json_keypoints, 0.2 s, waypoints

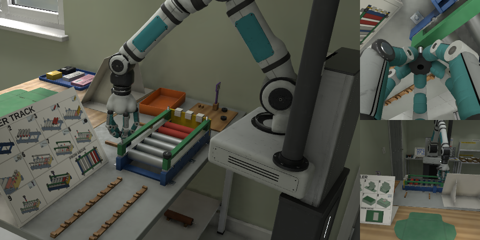R 533 177 142, 0 0 -100, -100 -9 0, 21, tips 0 -17 145, 18 -5 145, 12 15 146, -11 16 146, -18 -6 145. Base. Camera -289 1046 756, 51 -75 -42, -81 -58 7
{"arm": {"points": [532.7, 176.4, 262.3, 553.3, 178.5, 142.3, 512.0, 174.8, 142.3], "thumb": [0.0, -17.3, 145.2], "index": [17.6, -5.0, 145.3], "middle": [12.3, 15.1, 145.7], "ring": [-11.2, 15.8, 145.6], "little": [-17.9, -5.5, 145.4]}, "base": [0.0, 0.0, 0.000]}

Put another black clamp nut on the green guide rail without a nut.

{"arm": {"points": [532.4, 174.5, 262.2, 551.4, 176.4, 142.3, 513.5, 173.0, 142.2], "thumb": [0.0, 8.7, 127.0], "index": [-19.4, 3.2, 115.3], "middle": [-15.7, -14.9, 112.6], "ring": [11.8, -17.2, 111.6], "little": [17.2, 12.2, 113.3]}}
